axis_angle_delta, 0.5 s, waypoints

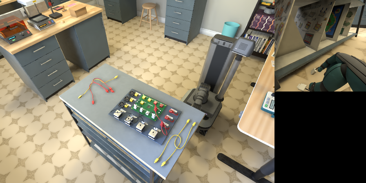R 504 -12 80, 65 29 -71, 41 -91 0, 20, tips 12 17 105, 13 62 105, 5 36 62. Base. Camera 1334 232 1758, -51 -45 -73, -62 79 -5

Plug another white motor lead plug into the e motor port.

position: 1.1 0.3 -3.8; rotation: 0.52 -0.85 0.09 4.7; gripper: 1.9; thumb: 0.0 0.0 0.0; index: 0.0 0.0 0.0; middle: 0.0 0.0 0.0
base: 0.0 0.0 0.0
